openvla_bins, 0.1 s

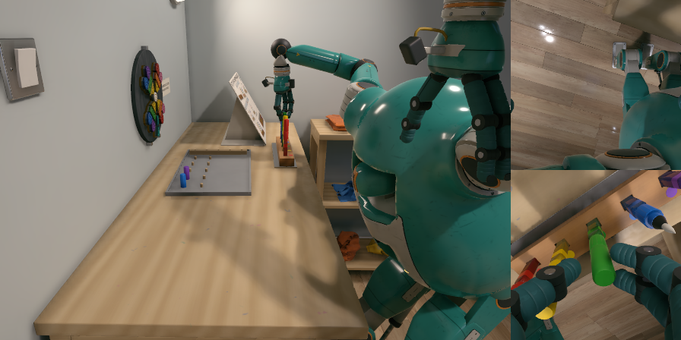R 105 -205 1349, 7 92 39, 50 -37 79, 23, tips 0 -20 146, 12 19 147, -12 20 146. L 237 -28 452, 0 94 35, -25 -34 91, 126, tips 0 75 145, 12 -74 147, -12 -74 147. Base. Camera 441, 0 -94 -35

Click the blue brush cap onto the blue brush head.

128 123 126 128 128 128 46 128 128 128 128 128 128 128 128 128 128 128 128 128 128 128 255 128 128 128 128 128 128 128 128 128 128 128 128
